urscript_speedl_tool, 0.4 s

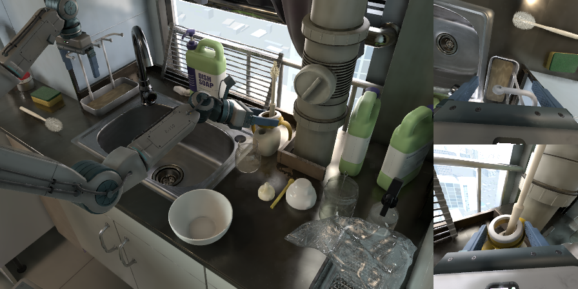R 123 645 854, 93 33 16, 26 -29 -92, 76. L -464 584 1067, 0 100 0, -88 0 48, 110. Camera 744, -3 66 75, 100 4 0

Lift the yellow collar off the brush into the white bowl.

speedl(in_tool([0.070, 0.037, -0.037, -0.16, -0.17, 0.37]), a=5) # right
rq_move(88) # right
speedl(in_tool([0.000, 0.000, 0.000, 0.00, 0.00, 0.00]), a=5) # left
rq_move(0) # left
